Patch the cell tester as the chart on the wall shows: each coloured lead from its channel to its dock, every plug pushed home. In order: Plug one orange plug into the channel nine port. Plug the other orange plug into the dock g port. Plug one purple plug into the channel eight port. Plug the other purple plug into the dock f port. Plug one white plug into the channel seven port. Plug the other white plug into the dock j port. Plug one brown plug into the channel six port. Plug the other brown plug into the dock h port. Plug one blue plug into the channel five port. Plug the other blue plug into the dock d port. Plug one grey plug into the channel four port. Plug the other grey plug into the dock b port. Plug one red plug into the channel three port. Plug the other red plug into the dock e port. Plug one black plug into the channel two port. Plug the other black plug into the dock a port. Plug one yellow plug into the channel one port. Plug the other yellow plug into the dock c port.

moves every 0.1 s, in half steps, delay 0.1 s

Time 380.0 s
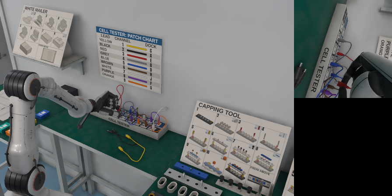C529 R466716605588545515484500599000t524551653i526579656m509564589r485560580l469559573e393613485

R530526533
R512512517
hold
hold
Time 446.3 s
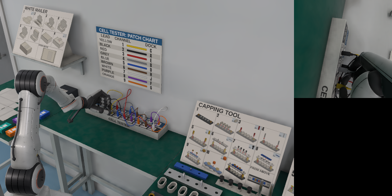C529 R449726624586550507496495600000t522553654i526578656m509564589r486561579l469559572e390623509

R498520496
R498522496
hold
hold
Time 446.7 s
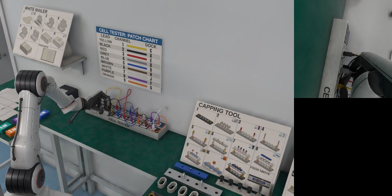C529 R448728624586550507496494600000t521553654i526579656m509564589r486561579l469559572e390624509

hold
R500514497t506514493i503486492m500499501r500500501l500500501
R500508497t505506497i501495496m500501504r500498506l501500504
R500506500t504497500i499504499m500496509r500496512l501497509
R500502500t504494501i499508500m500498514r500499508l501497509
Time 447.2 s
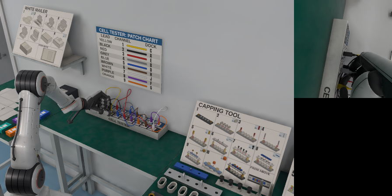C529 R448728624586551507496494600000t521553654i526579656m509564591r486560581l469559574e390624509

R500498500t502494501i499508501m499499512r500500503l501498506
R497490497501500499500t501496501i499506501m499502508r500500503l501499504
R489468498504500498500t500499500i499503501m499501505
R474450495507500498500m500500501r500500503
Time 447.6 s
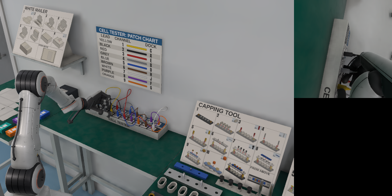C529 R448728624586550506496494600007t525546654i525588656m509562606r486558590l470556583e390624509

R445456492503502500500m500500498r500499502
R419476493499504501500i500498499
R423494494497502500500
R445506495496498499500i501497499
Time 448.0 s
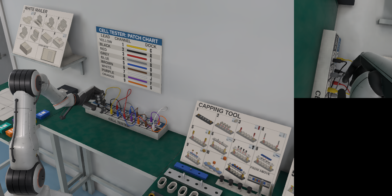C529 R437720623586550507497492600008t525546654i525589657m509562606r486557594l470555585e386621504

R474506495i500498500
R494502497499500501500i500499500
hold
hold
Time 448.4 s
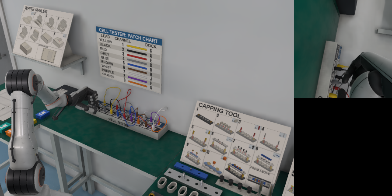C529 R430721623586550507496494600007t525546654i525587657m509562605r486557594l470555585e383621504

R485484475500498500500t500497500i500503500
R466468452t499491500i499509500
R448454430500500497500t498486500i498513500
R439450419497504497500t496484509i496515509
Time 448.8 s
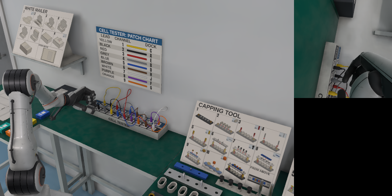C529 R426717618586550508494493600012t524543654i525591657m509562606r486557594l470555585e383618499

R434446412496508499500t496486517i497516520
R436446413496510499500t499485519i499515518
R437446412496506502500t503486512i501509508
R440448415497502503500t501492505i500507502
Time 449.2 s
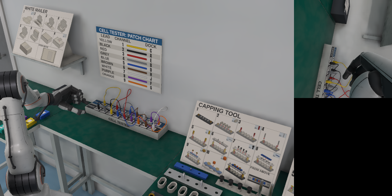C529 R412706600587548505497494600045t520522672i521614676m508562606r486557594l470555585e381612481

R455460431500500503500t501497501
R473476456500498503500t499498500
R489490479
R498496493499502501500t499499500
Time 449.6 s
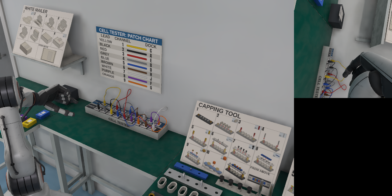C529 R402697586586550508495493600056t522514677i521620678m508562606r486557594l470555585e384610465

hold
hold
hold
hold
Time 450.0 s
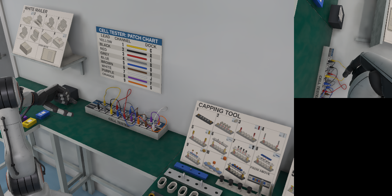C529 R402697585586550507495494600057t521513677i521620678m508562606r486557594l470555585e385610464

hold
hold
hold
hold
